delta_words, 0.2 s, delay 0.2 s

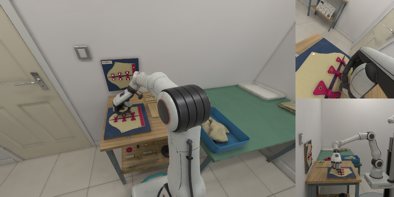R -175 522 510, 0 100 0, -98 0 -22, 0, tips 24 56 153, 27 74 154, 9 63 93, -15 60 83, -31 58 75. Base. Head -14 37. Camera 553, 0 60 80, 100 0 0

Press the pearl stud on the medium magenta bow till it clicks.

R right 1 down 15 tipaway 0 open 1t501503500i500499501m500499505r500498506l501499504 B500500500
